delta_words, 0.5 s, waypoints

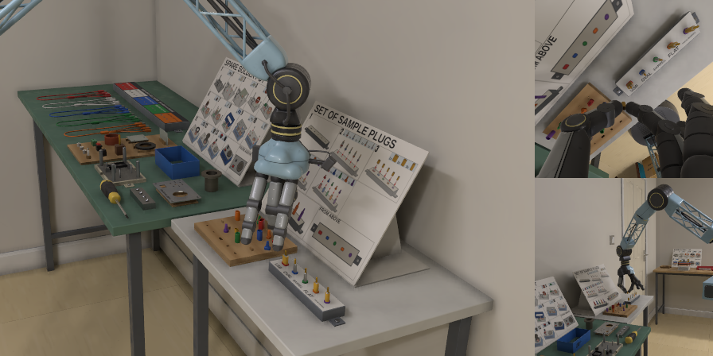R 43 572 1256, -3 100 -6, -34 -7 -94, 4, tips 0 -14 175, 30 97 176, 0 13 178, -30 106 171. Camera 676, 1 36 93, 100 -3 0

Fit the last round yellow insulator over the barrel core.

R right 47 down 6 near 85 cw 41 close 4t500508497i500498501m500488495r500496502
